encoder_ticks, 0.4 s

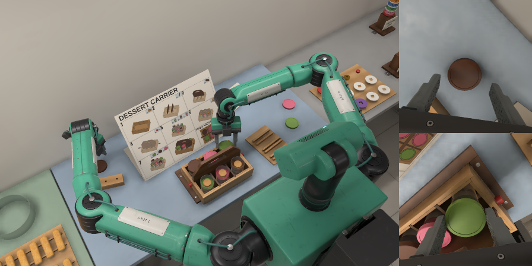R joints 94 27 -98 105 -74 80 103, 497 -40 102, -22 11 -97, -48 -88 1, 58. L joints 90 41 -102 58 -83 80 -133, 748 417 50, 1 -1 -100, 51 -86 1, 73. Torso joints 563. Base. Camera -158 456 1280, 52 -30 -80, -53 -84 -3
3121,2359,936,3239,1202,2964,3226,58,3077,2516,889,2704,1098,2954,529,73,563,0,0,2048

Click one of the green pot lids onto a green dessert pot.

3124,2355,930,3258,1183,2955,3249,48,3077,2516,889,2704,1098,2953,529,73,563,0,0,2048
